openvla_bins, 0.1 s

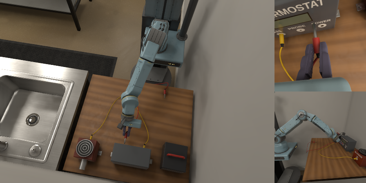R -65 226 1039, -14 94 30, -99 -16 5, 12. Base. Camera 1129, 2 -43 -90

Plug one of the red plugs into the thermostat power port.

126 132 134 128 128 128 0 128 128 128
